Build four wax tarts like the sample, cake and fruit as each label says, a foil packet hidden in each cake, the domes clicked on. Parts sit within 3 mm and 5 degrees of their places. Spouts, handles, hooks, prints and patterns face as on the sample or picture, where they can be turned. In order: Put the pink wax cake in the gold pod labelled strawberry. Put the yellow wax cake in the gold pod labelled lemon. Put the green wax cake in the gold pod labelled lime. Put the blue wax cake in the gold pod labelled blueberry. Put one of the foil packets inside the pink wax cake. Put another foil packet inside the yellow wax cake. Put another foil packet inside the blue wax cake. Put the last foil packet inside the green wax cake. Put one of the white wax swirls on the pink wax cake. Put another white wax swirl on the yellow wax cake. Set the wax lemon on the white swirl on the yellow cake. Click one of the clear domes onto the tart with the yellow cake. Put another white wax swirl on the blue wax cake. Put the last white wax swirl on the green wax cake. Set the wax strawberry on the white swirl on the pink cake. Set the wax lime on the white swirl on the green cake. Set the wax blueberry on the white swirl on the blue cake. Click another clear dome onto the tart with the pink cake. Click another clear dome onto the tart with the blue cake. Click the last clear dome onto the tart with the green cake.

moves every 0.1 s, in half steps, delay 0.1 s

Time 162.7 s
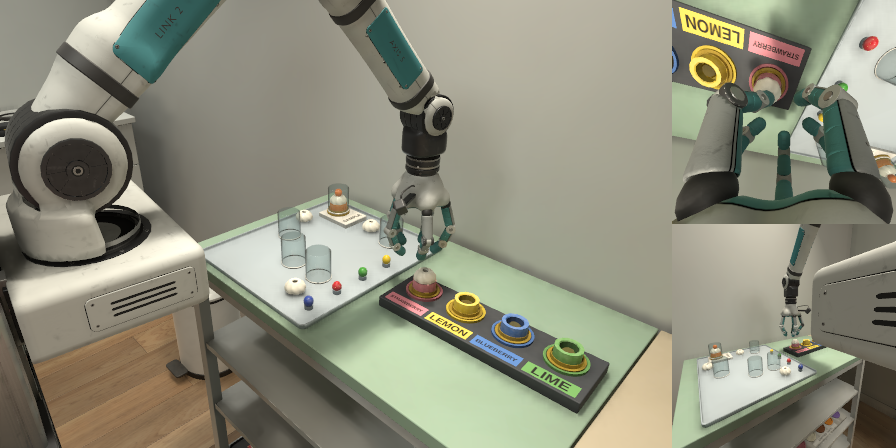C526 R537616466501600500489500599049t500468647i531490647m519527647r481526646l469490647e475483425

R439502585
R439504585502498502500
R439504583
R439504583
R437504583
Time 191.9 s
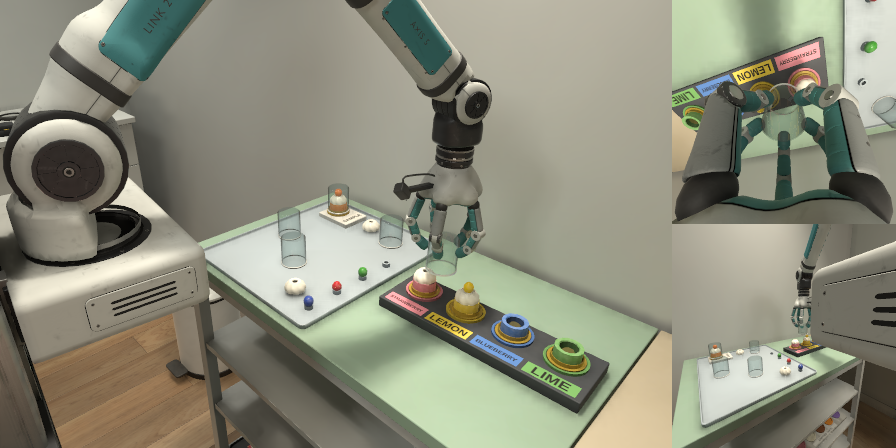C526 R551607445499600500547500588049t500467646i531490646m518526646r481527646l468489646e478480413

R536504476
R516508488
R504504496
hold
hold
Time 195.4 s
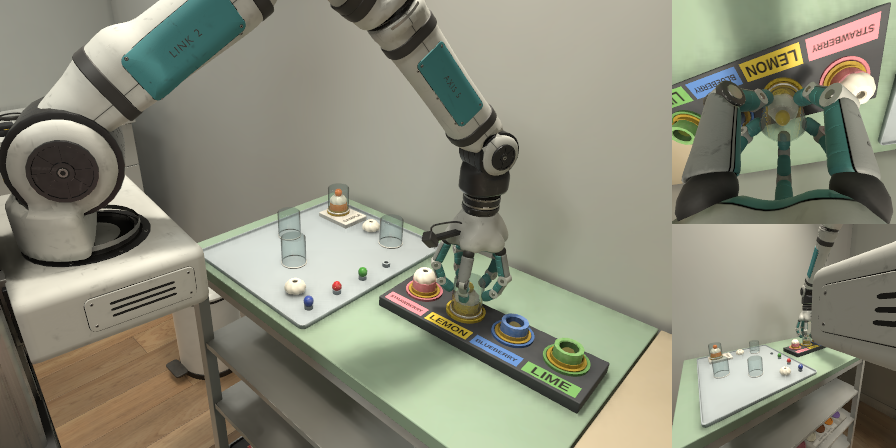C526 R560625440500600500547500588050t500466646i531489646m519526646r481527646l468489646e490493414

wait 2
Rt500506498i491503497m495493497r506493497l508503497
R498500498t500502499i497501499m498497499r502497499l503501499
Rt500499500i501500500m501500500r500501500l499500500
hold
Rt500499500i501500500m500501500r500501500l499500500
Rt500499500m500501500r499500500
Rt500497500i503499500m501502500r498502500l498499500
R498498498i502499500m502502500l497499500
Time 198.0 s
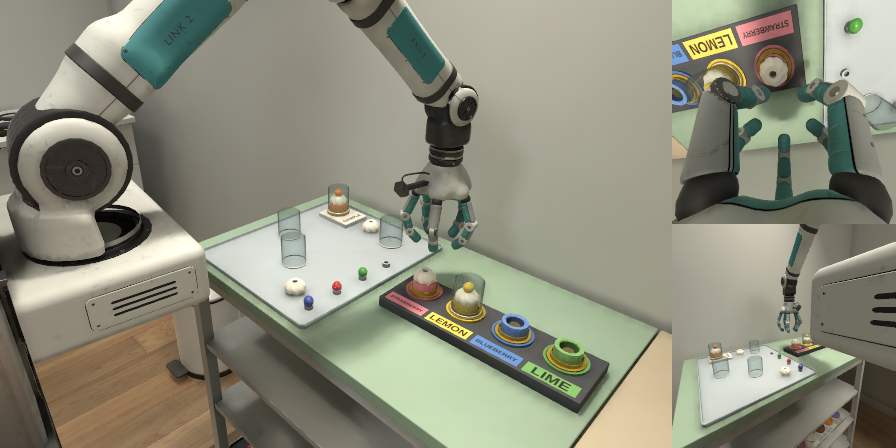C526 R548613470500600499536501593061t500461646i537488646m523531647r477531647l463488646e480488427

R461502592502490500500
R461502592500490500500
R461502592500488500500
R461502592502488500500
R463500592502488500500
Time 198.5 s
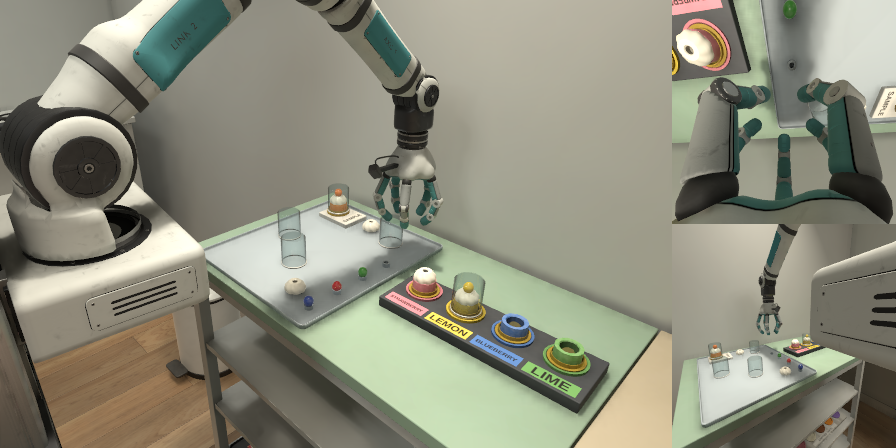C526 R537615496500600499526501597061t500461646i537488646m523531647r477531647l463488646e476493439

R463504592502490500500
R461508590502490500500
R461516590502488500500
R465526586500490500500
R471540570500492500500
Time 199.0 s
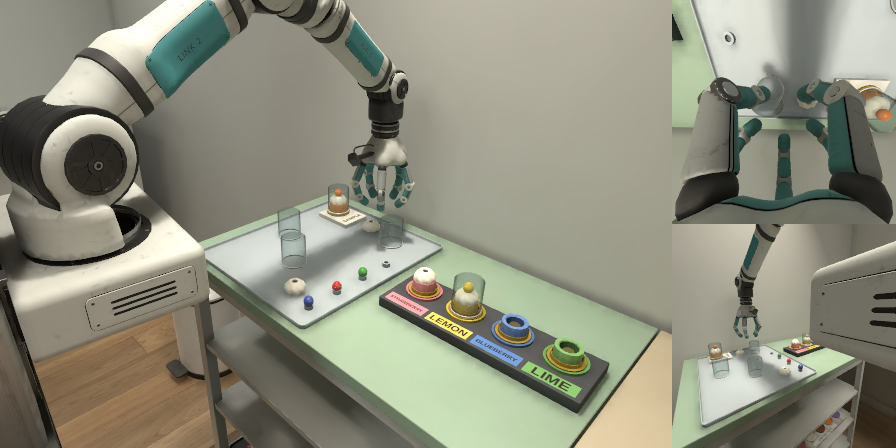C526 R527619521500600499516501599061t500461646i537488646m523531647r477531647l463488646e472505452

R478550550502494500500
R488546526502496500500
R496534508
R500516500
hold
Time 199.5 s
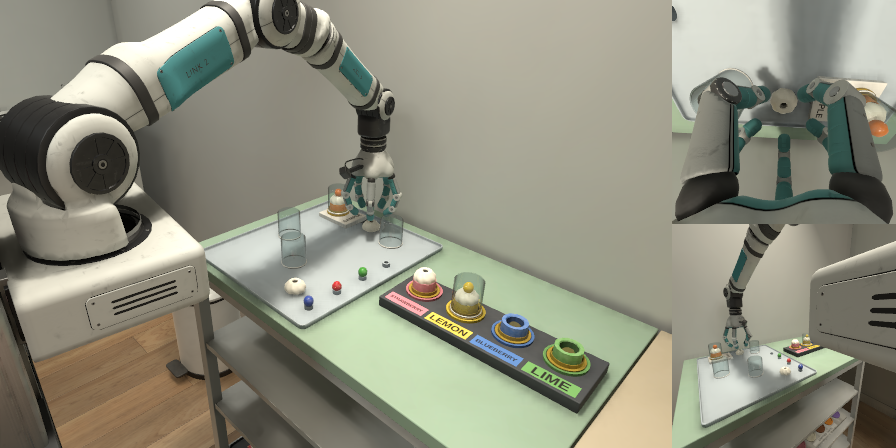C526 R524629529500600499513501599061t500461646i537488646m523531647r477531647l463488646e472515458

hold
R498498496
Rt500501500i499500500m499499500r501499500l501501500
R500504498t500504500i496501500m497496500r503496500l504502500
R500510498
R500512498t500504500i496502500m497496500r503496500l504501500
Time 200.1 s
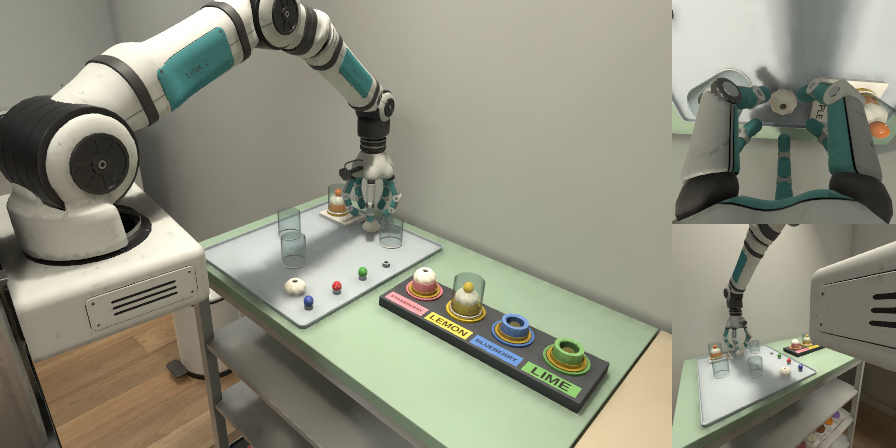C526 R524630529500600500513500599057t500463646i535488646m521529647r479530647l465489646e473515458

R500510498t500499500i499500500m499499500r500499500l501500500
R500510496t500506498i491503497m494492497r506491497l510503497
R498512496t500500501i499500500m500499500r500499500l501500500
R498518496t500503500i496502499m497496499r503496499l504501499
R500524498t500511496i484505493m490487493r510487493l515505493
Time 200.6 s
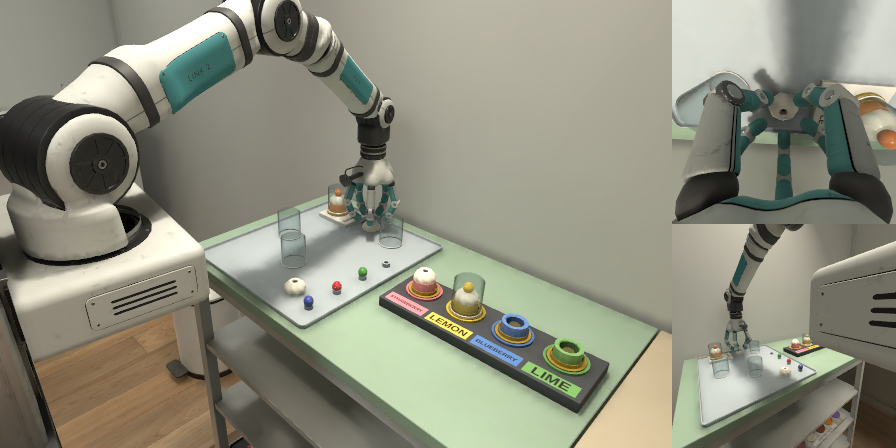C526 R524634529500600500513500599044t500468645i529491645m517523645r483523645l472491645e473517459

R500524498t500500501i501500501m501501501r499501501l499500501
R500520498t500498501m503505502r497505502l496499502
R498516496i510497504m507510504r493510504l490497504
Ri509497504r496505502l492498503
Ri504499502m502502501l497499501
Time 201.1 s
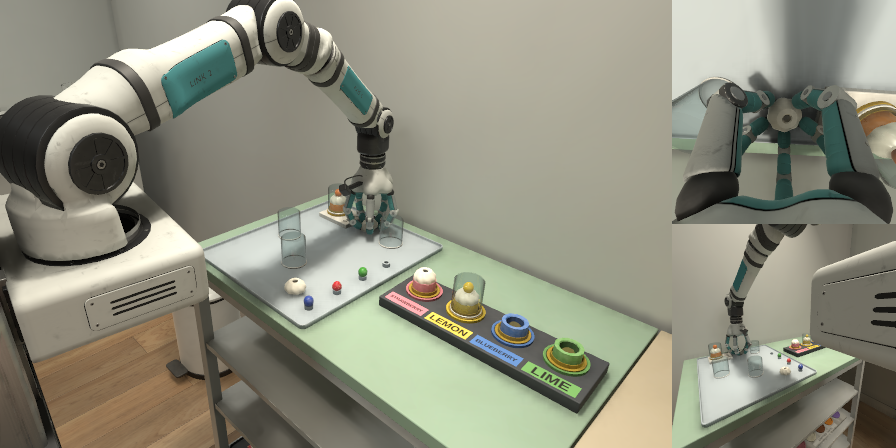C526 R524640529500600499513500599047t500468646i530490646m518526646r482526646l470490646e474521460

Ri501500500
Ri499500499l501500499
Rl501500500
R500496496i499500500
hold
hold
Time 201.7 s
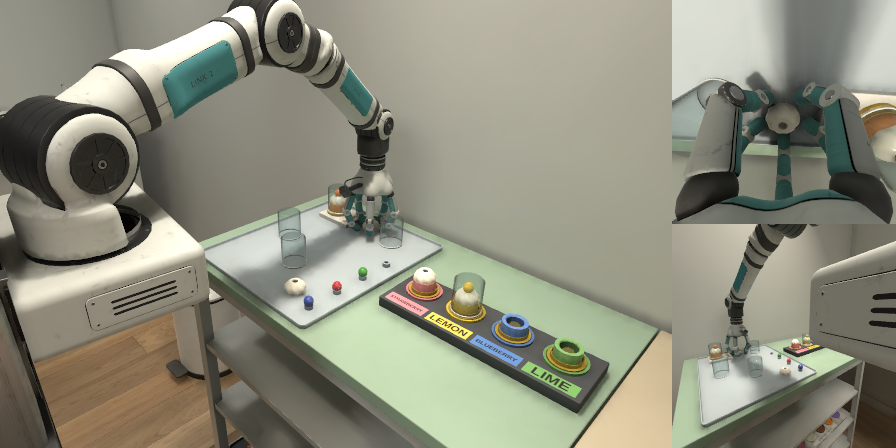C526 R524640529500600500513500599050t500467646i532490647m520527647r481527647l469490647e474521460

hold
Rt500503501i496501500m497496500r503496500l504501500
Rt500505501i495502500m496495500r504495500l506502500
Rt500505500i495502500
Rt500506499i494502499m496495499r504495499l506502499
Rt500502499i497501499m499499499r501499499l501501499
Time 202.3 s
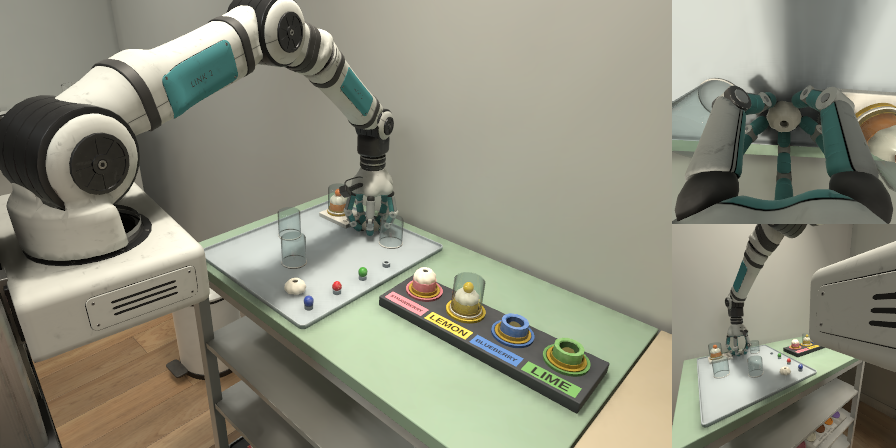C526 R524640529500600500513500599040t500472647i527491647m517523647r484523647l473491647e474521460

Rt500505498i495502497m496495497r504495497l506502497
Rt500507497i492503496m494492496r506492496l509503496
hold
R500486498
R500468496
R500446492
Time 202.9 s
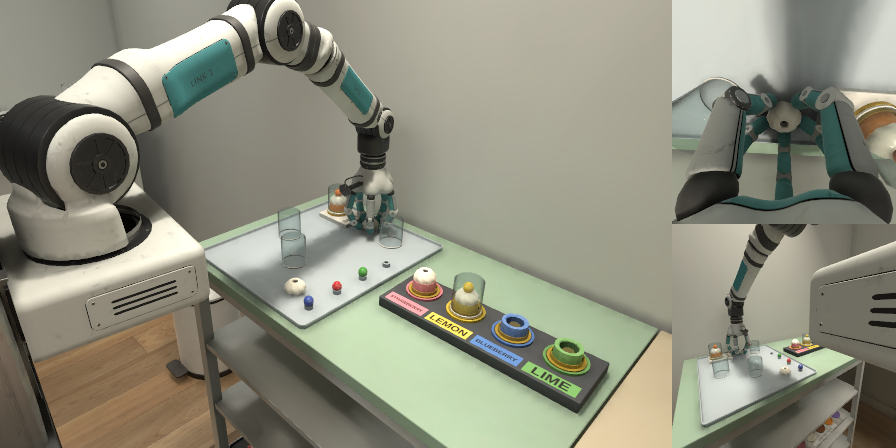C526 R524637529500600500513500599039t500472647i526492646m516522647r484522647l474491647e473519459

R502426488500498502500
R510416476500496502500
R520416456500492500500
R531434434500486500500
R539460418500484500500
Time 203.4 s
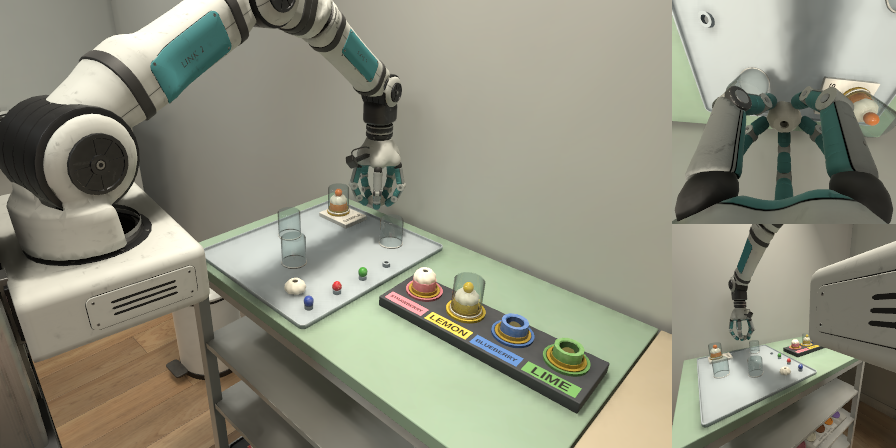C526 R528618522500600500508500600039t500472647i526492646m516522647r484522647l474491647e472506453

R543482408500482500500
R545492406500480500500
R545494406500480500500
R543496404500482500500
R545496404500482500500
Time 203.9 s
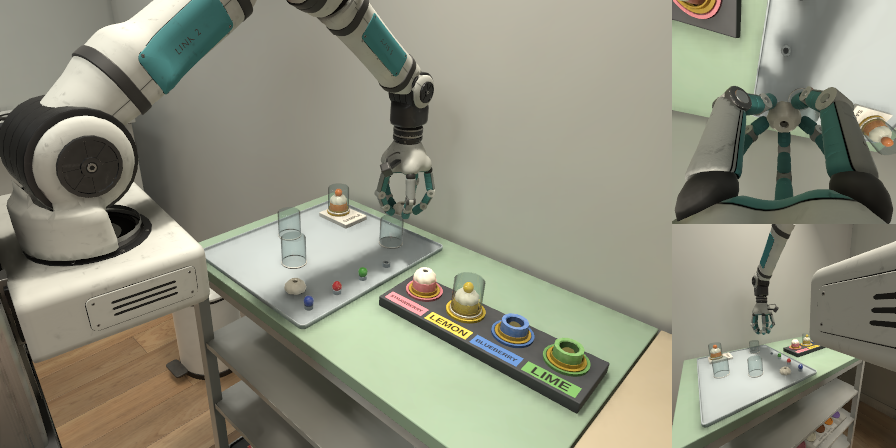C526 R541614495500600501488499599039t500472647i526492646m516522647r484522647l474491647e478494438

R545496404498480500500
R545494406498480500500
R545496406500482500500
R545496404500482500500
R543494404498480500500
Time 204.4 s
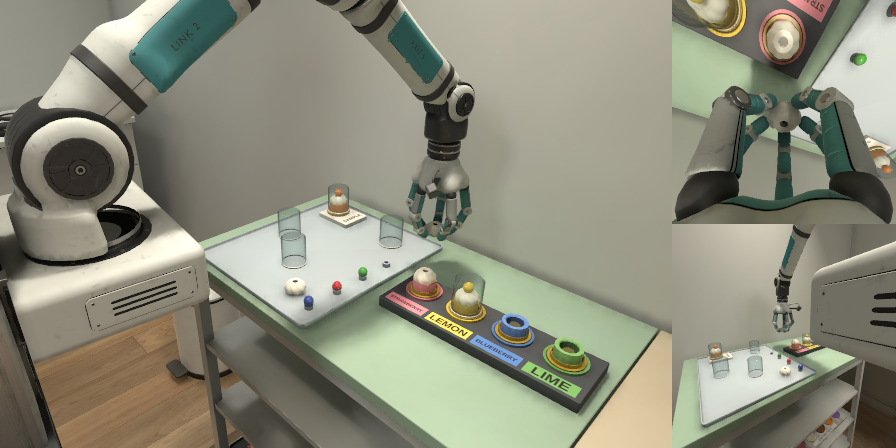C526 R552614472500600501472499596039t500472647i526492646m516522647r484522647l474491647e482491429

R543494406498480498500
R545496406500480498500
R545498406500482500500
R545498406500482500500
R545504406500480500500
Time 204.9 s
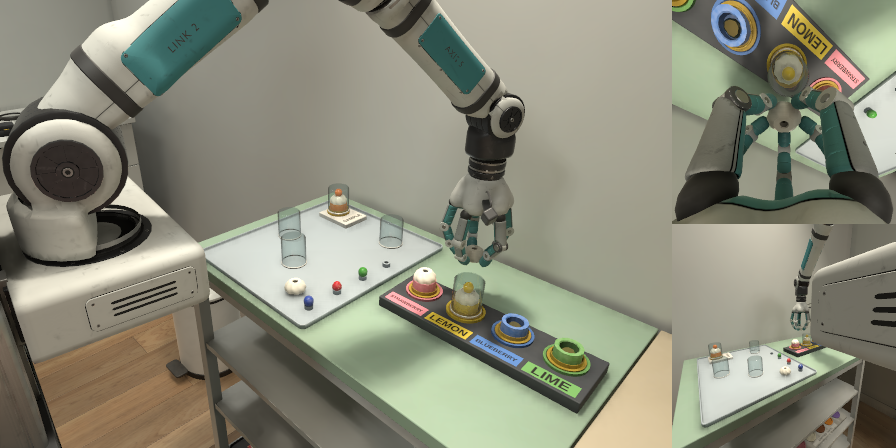C526 R565613446500600500455499589039t500472647i526492646m516522647r484522647l474491647e487490417

R543510406498480500500
R539522416498484500500
R533536430500486498500
R522542452500490498500
R508538476
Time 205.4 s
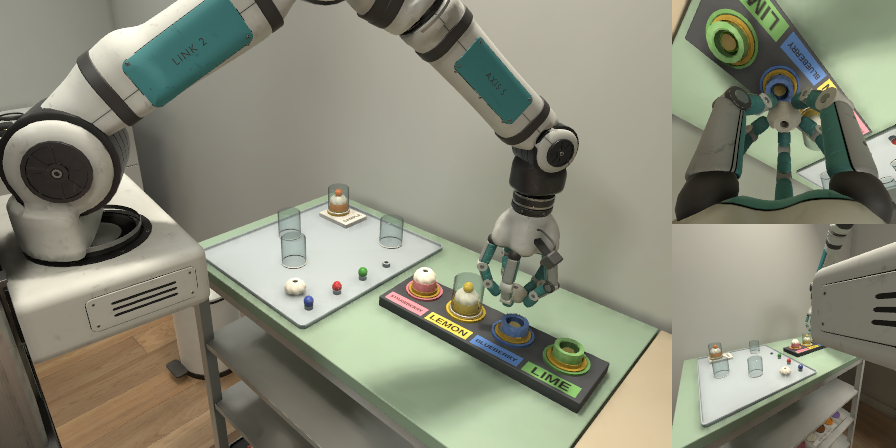C526 R576621423499600500441499580039t500472647i526492646m516522647r484522647l474491647e496497406

R500524492
R500508498
hold
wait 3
R496498500
R496500502
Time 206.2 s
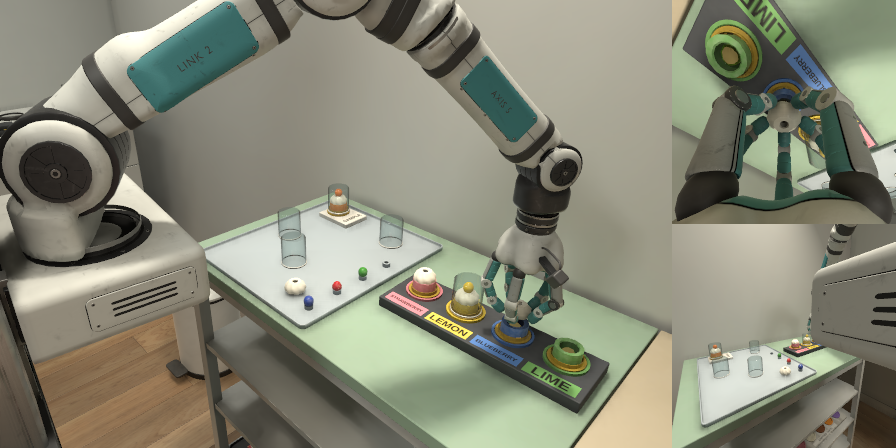C526 R576624423500600500440500580039t500472647i526492646m516522647r484522647l474491647e497499406

hold
Rr505492496
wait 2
R498504498
R498510498
R500514498
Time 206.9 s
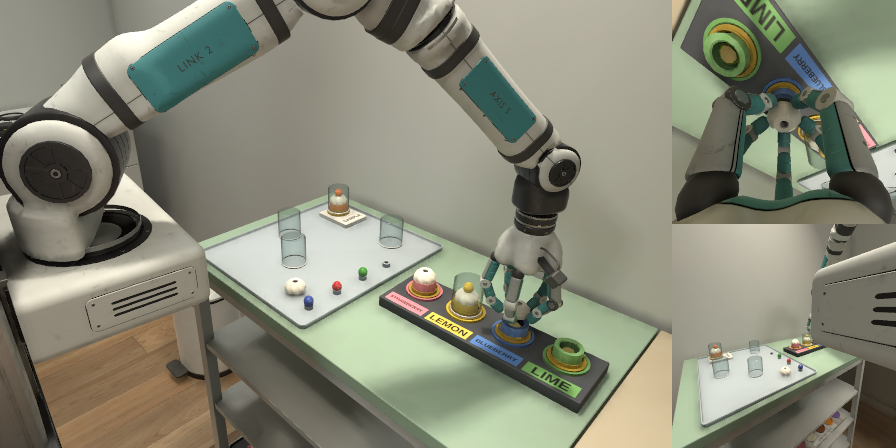C526 R576626423500600500440500580039t500472647i526492646m516522647r484522647l474491647e498500406

R500512500
R498512500
R498510500
R498506498
hold
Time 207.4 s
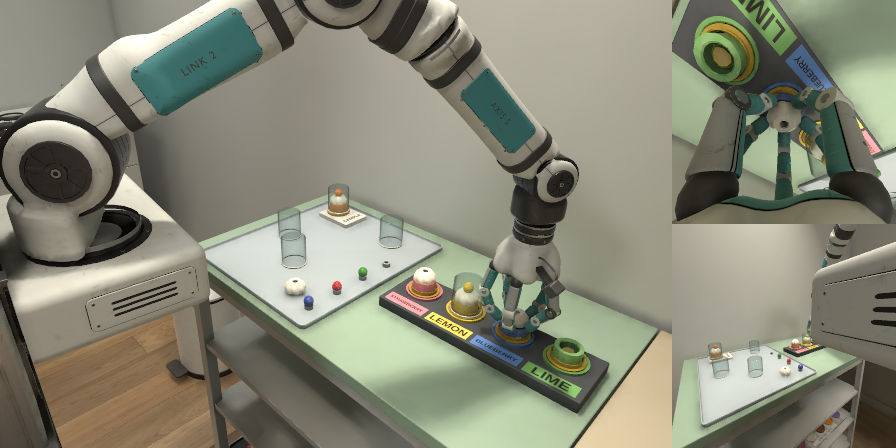C526 R576629423500600500440500580039t500472647i526492646m516522647r484522647l474491647e499502407

Ri493502498
R498498500
Rt500505498i495501498m495494497r504494497l506502497
Rt500502499i498501499m498498499r501498499l502501499
Rt500499500i500500499m500501500r500501500l499500500
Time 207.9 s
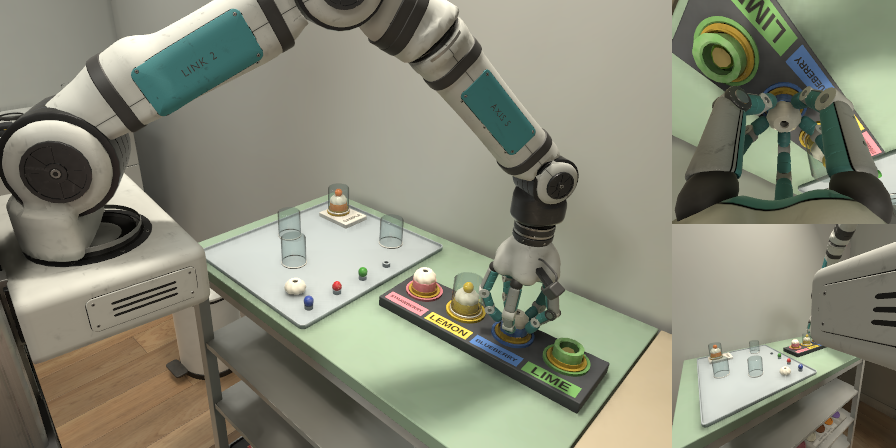C526 R576629423500600500440500580039t500472647i526491647m516522647r484522647l474491647e499502406

Ri501500500r500501500
Rt500499500m501501500r500501500l499500500
Rt500499500i501500500r499501500
Rt500497500i503499500m502502500r498502500l497499500
Rt500495500i506498500m503505500r496504500l495498500
Ri505498500m503504500r497504500
Ri503499500l497499500
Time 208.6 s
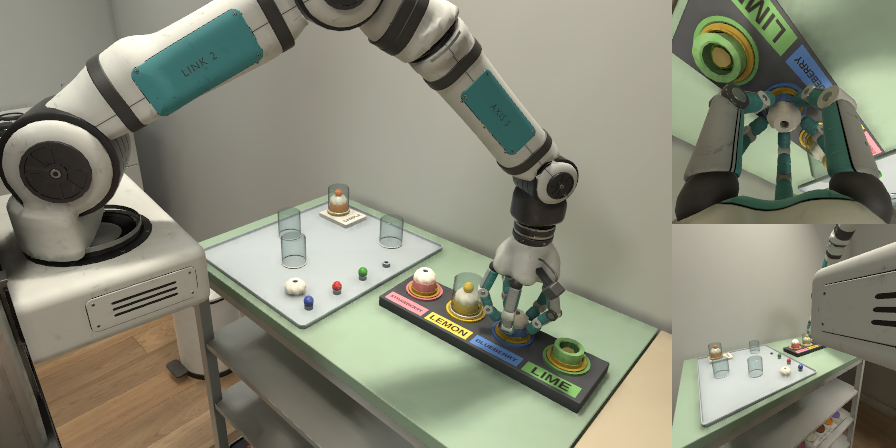C526 R576629423500600500440500580049t500467647i531490647m519526647r481526647l469490647e499502407

hold
hold
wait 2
R498494500
R498478498
R496460500
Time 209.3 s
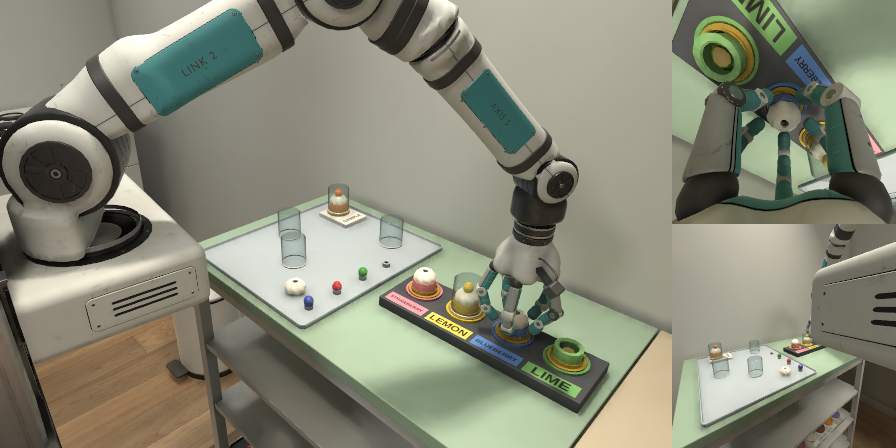C526 R576629423500600500440500580053t500466647i533489647m520528647r480528647l467489647e499502407

R486442504500502500500
R470436512500506500500
R444452523500512500500
R422476533500516500500
R408492537500520500500
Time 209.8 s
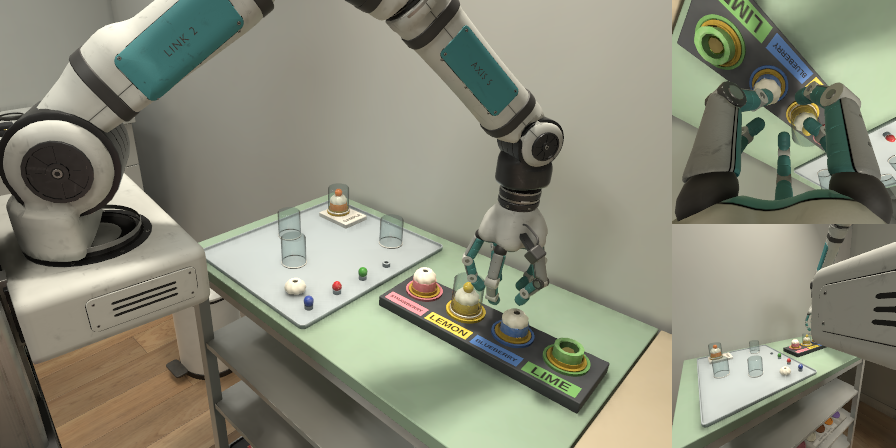C526 R565616428500600500447500585053t500466647i533489647m520528647r480528647l467489647e488488408

R404496539500520500500
R402498541500520502500
R402498541500520502500
R402498541500522502500
R404498539502522500500
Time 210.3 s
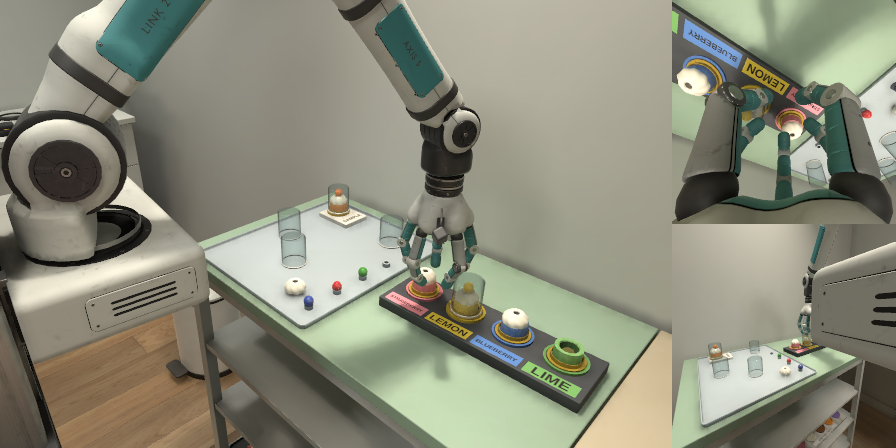C526 R538615439500600500465500594053t500466647i533489647m520528647r480528647l467489647e475477412

R404500539502520500500
R402500539500520502500
R402502541500520502500
R404504539500520502500
R404506539500520502500
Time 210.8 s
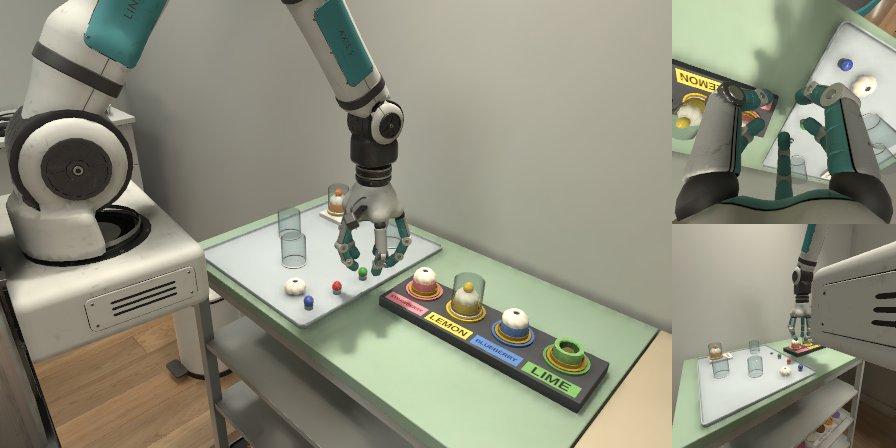C526 R514616449500600500482500598053t500466647i533489647m520528647r480528647l467489647e464472416

R404508539502520500500
R404514539502520500500
R408522537502520502500
R420534531500518502500
R436542525500514502500
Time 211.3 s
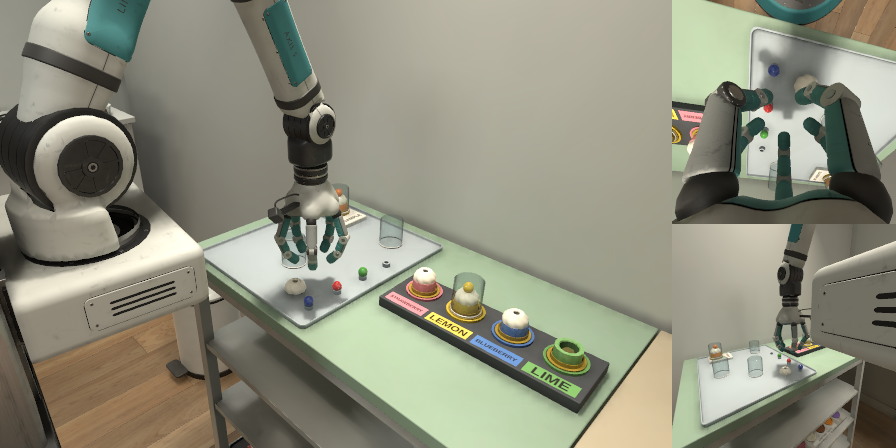C526 R486622461500600499503501600053t500466647i533489647m520528647r480528647l467489647e454470424

R462540516502508500500
R484534504502504500500
R494518498
R498504498
hold
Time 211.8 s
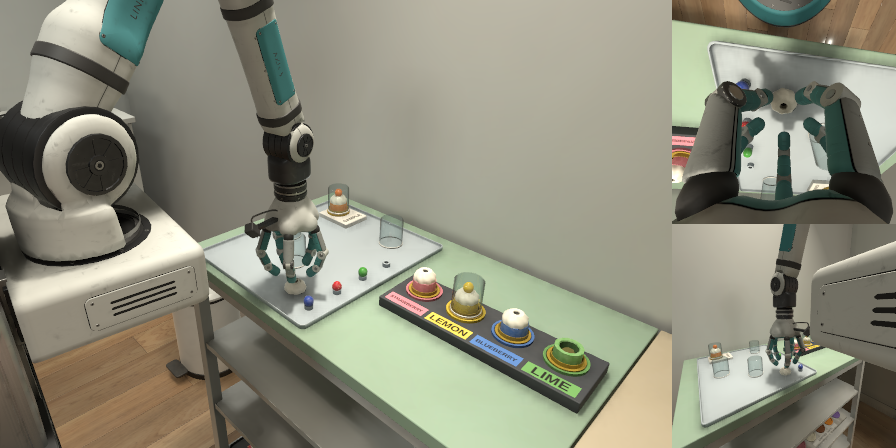C526 R481629464500600500507500600053t500466647i533489647m520528647r480528647l467489647e455474430

hold
hold
hold
R502498496
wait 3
R500510498
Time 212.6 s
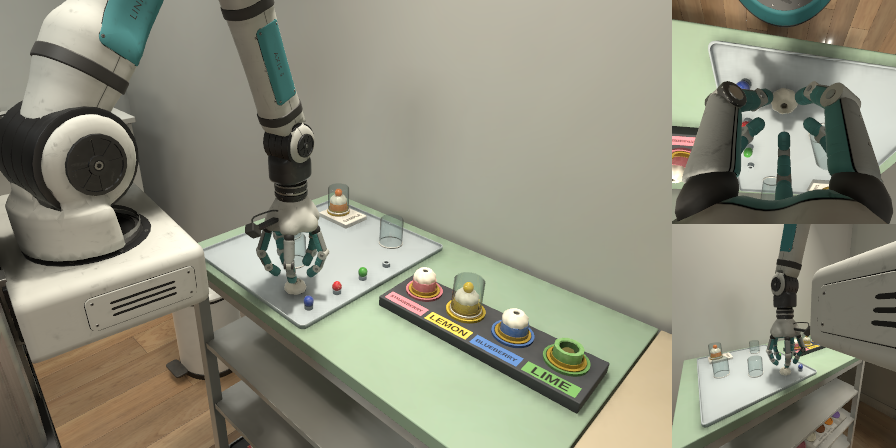C526 R481629463500600500507500600053t500466647i533489647m520528647r480528647l467489647e455474430

R500524498
R500534498
R500538498
R498534498
R498524496
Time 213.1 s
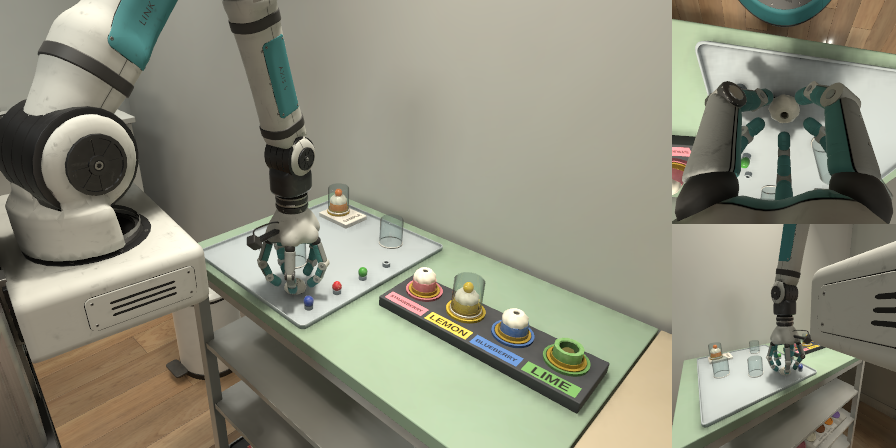C526 R481637464500600500507500600053t500466647i533489647m520528647r480528647l467489647e460480436

hold
hold
R500498498
hold
Rt500503500i498501500m498498500r502498500l502501500
Rt500506500i495502500m496495500r503495500l505502500
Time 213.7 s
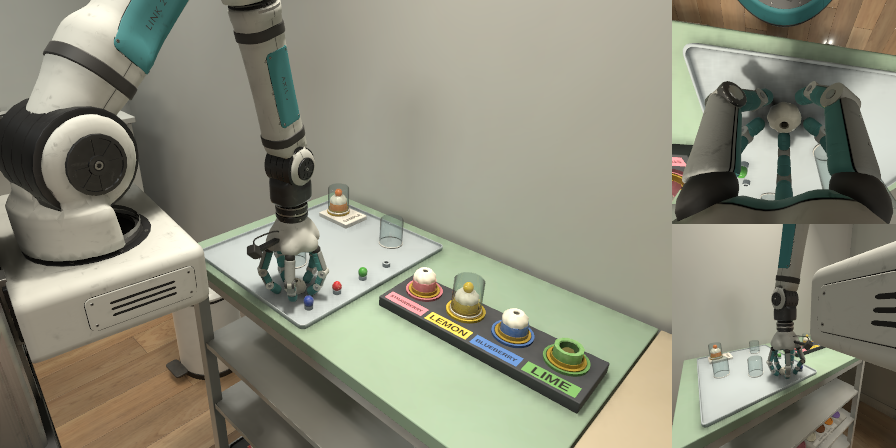C526 R481640463500600500507500600053t500466647i533489647m520528647r480528647l467489647e461481437

Rr503495500
Rt500506500i495501500m496495500r503495500l505502500
Rt500506500i495501500m496495500r504495500l505502500
Rt500504500i495501500m498497500r504495500l505502500
Rt500501499i495502500m499499499r501499499l501500499
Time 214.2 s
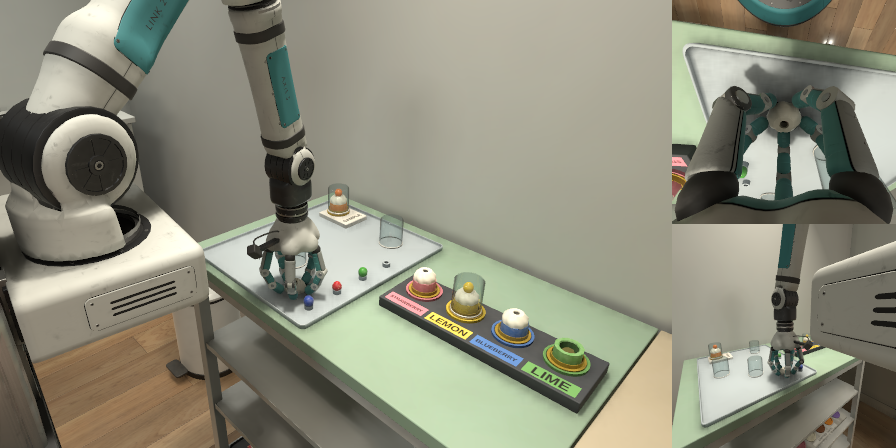C526 R481639463500600500507500600040t500473648i527491647m517523648r483523648l473491648e461481437

Rt500505498i496501498m496494497r504495497l505501498
Rt500509496i492503496m493490495r506491495l509503496
hold
R500496498t500508497
R502480496m494491496
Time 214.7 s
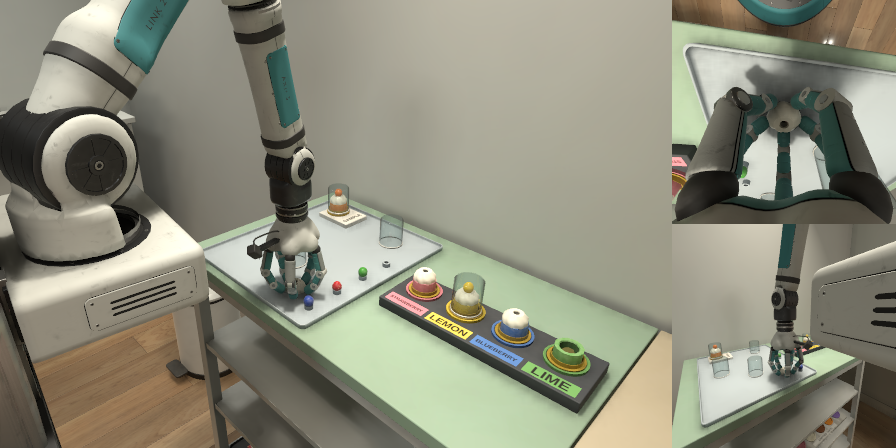C526 R481639464500600500507500600039t500473647i526492647m516522647r483523647l474492647e461480437

R510460492i493502497
R534448478
R558446467
R576452459
R586460453
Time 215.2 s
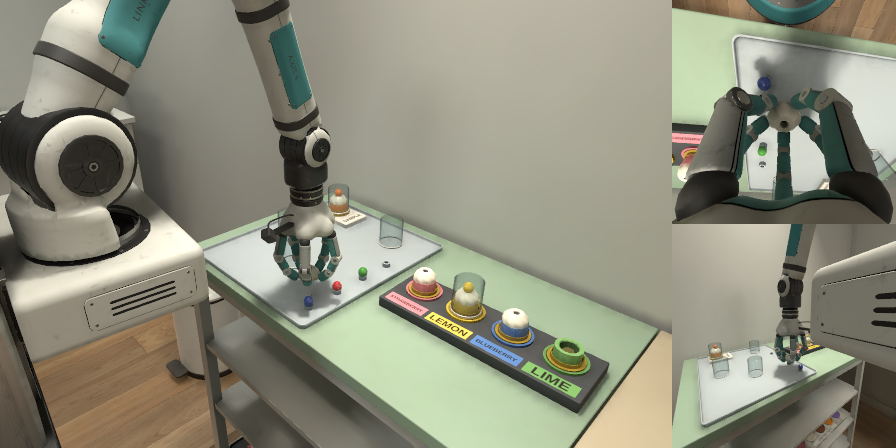C526 R491628459500600500507500600039t500473647i526492647m516522647r483523647l474492647e459474428

R592466451
R594472451
R595476449
R593480449
R593482449
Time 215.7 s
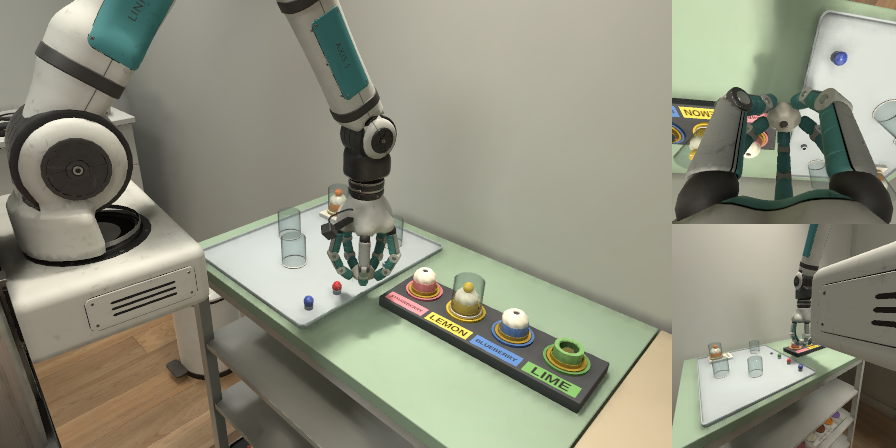C526 R516620446500600500507500600039t500473647i526492647m516522647r483523647l474492647e466473417

R595482449
R595484449
R595486449
R595486449
R594488451
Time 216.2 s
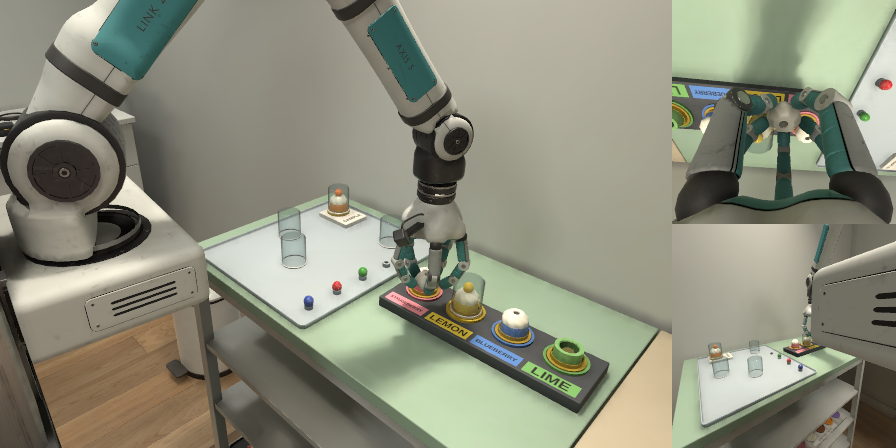C526 R545616430500600500507500600039t500473647i526492647m516522647r483523647l474492647e479479409

R594490451
R595492449
R595494449
R595498449
R594504451m493492496r506492496
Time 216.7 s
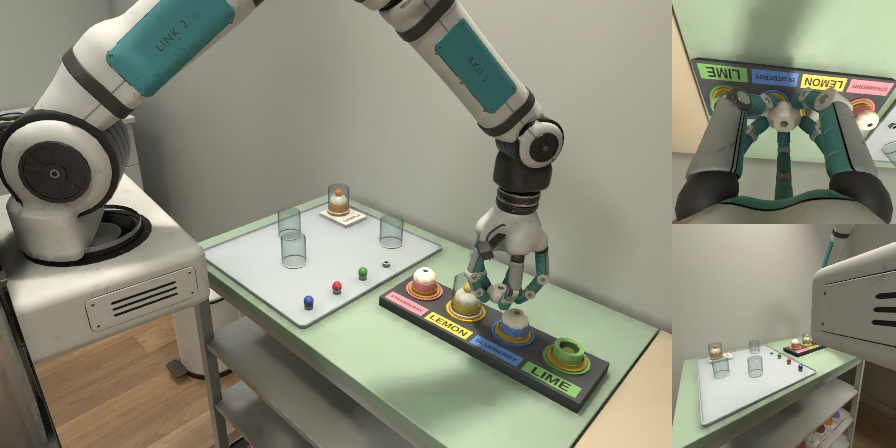C526 R572615417500600500507500600039t500473647i526492647m516522647r483523647l474492647e492491403

R590512451
R580524457
R568534463
R542536478
R516532490
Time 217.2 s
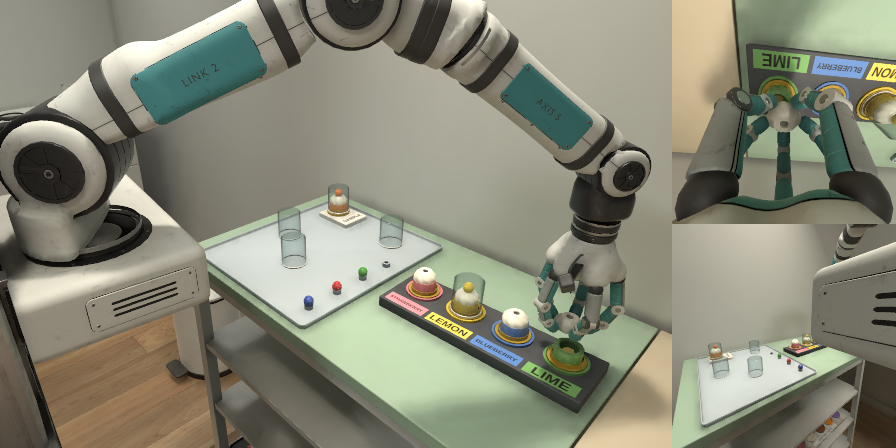C526 R592622406499600500507500600039t500473647i526492647m516523647r483523647l474492647e504509398

R502518498
hold
hold
hold
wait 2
R496498502
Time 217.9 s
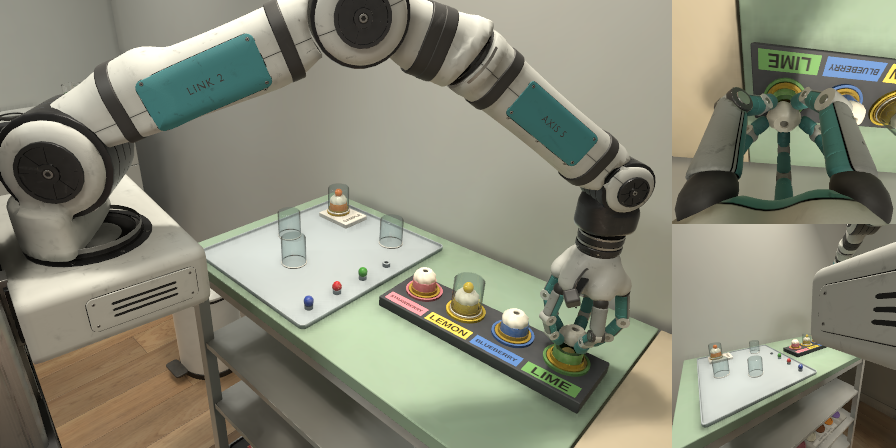C526 R592625406500600500507500600039t500473647i526492647m516523647r483523647l474492647e505510398

R496496502
R496496502
hold
hold
hold
R498504500
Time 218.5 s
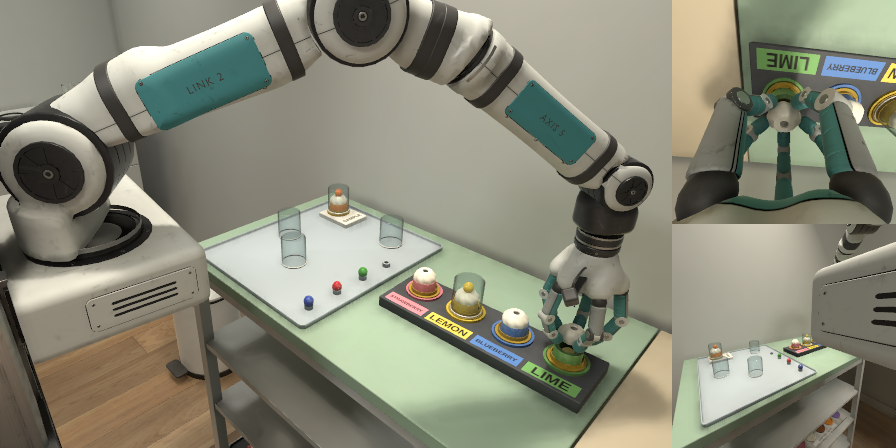C526 R592625406500600500507500600039t500473647i526492647m516523647r483523647l474492647e504510398

R498510498
R498512498
R498512500
R498514500i492502496m494492496l508504496
R498512500
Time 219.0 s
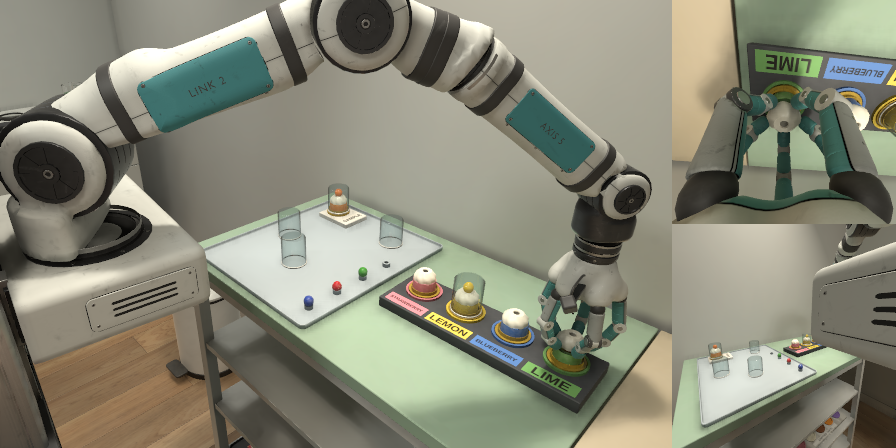C526 R592628406500600500507500600039t500473647i526492647m516523647r483523647l474492647e505512398

hold
R498498500
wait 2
Rt500504498i496501498m497496498r503496498l504502498
Rt500500499i499500500m500499500r500499500l501500500
Rt500499500i501500500m500501500r500501500l499500500
Rt500499500m500501500r500501500
Rt500499500i501500500m500501500r499501500l499500500
Rt500499500i501499500m501501500l499500500
Rt500495500i505498500m503504500r497504500l495498500
Rm503503499r498503499
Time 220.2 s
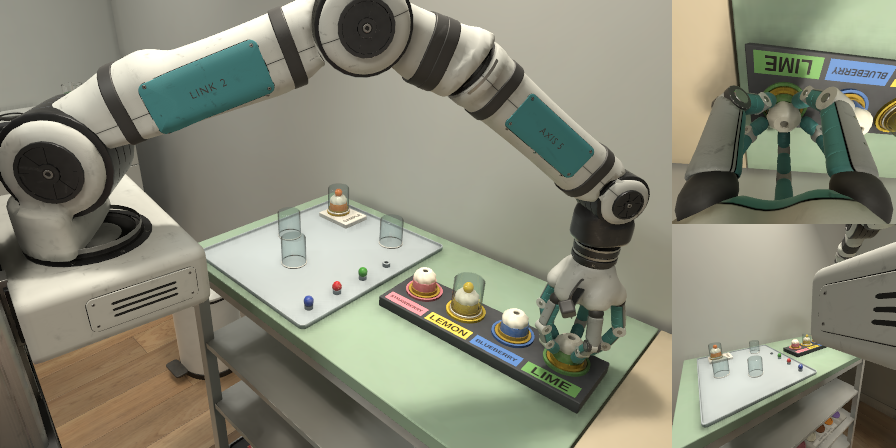C526 R592629406500600500507500600043t500471647i527491647m517524648r482524648l472491647e506513398

Rm502502499r499502499l497499500
Rt500499499i501500500l500500499
Rl501500500
hold
R498488500
R496470500
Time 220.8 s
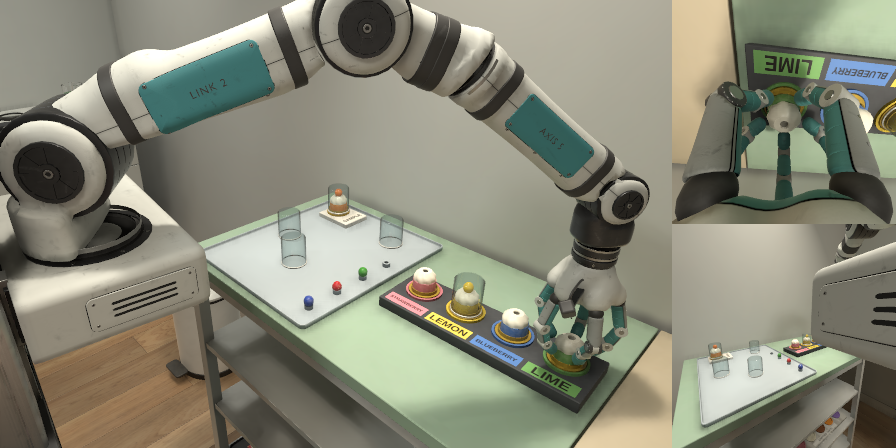C526 R592629406500600500507500600050t500467646i531490647m520527647r481527647l469490647e505512398

R488450506
R472434516
R452434530500498500500
R430448541
R416470549500498502500
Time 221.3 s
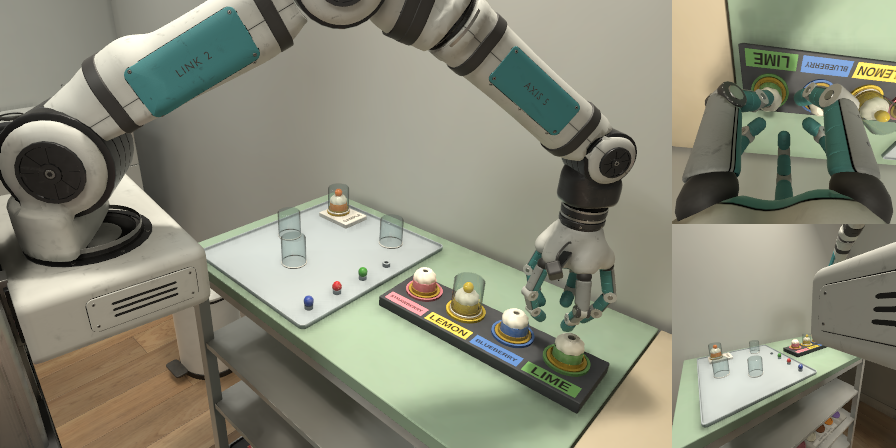C526 R585615411501600500506500600050t500467646i531490647m520527647r481527647l469490647e499501400

R411486553500496502500
R409500555m500499500
R409506553500496500500
R409508553
R411510553500498502500
